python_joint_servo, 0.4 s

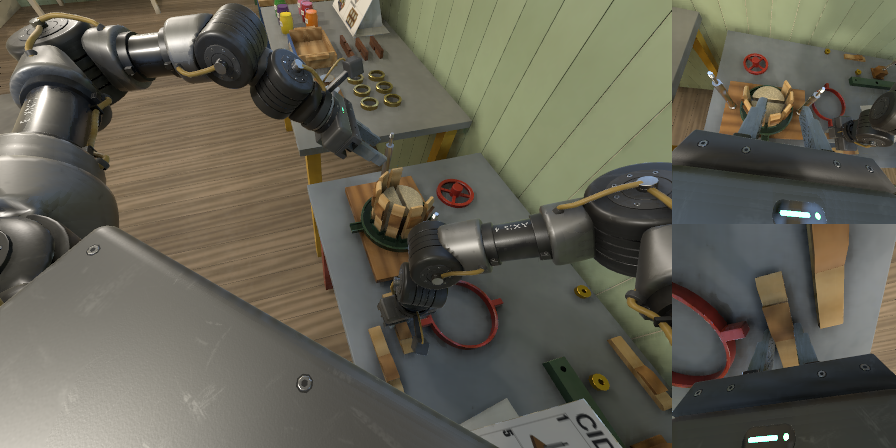R joints 84 -8 -126 104 -57 -14 -23, 353 -4 14, 0 0 -100, -68 73 1, 27. L joints 88 56 -82 126 -47 -9 102, 528 169 319, 43 -63 -65, -82 -57 1, 46. Torso joints 739. Base. Camera 114 34 684, 50 27 -82, 47 -88 0
right.servo_j([1.463, -0.139, -2.193, 1.814, -0.994, -0.241, -0.409])
right.gripper.move(0.027)
left.servo_j([1.538, 0.983, -1.435, 2.197, -0.825, -0.153, 1.780])
left.gripper.move(0.046)
torso.move(0.739)
base.move(0.000, 0.000, 0.000)

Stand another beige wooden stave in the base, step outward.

right.servo_j([1.529, -0.054, -2.114, 1.900, -1.011, -0.170, -0.306])
right.gripper.move(0.000)
left.servo_j([1.562, 0.843, -1.470, 2.248, -0.908, -0.274, 1.632])
left.gripper.move(0.034)
